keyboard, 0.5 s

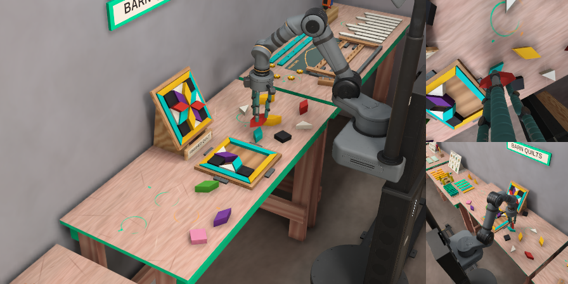R 196 1266 2108, 0 100 1, 37 0 93, 44. Base. Camera 1377, 0 55 83, 100 0 0

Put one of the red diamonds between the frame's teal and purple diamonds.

> a60 s105 e1 x5
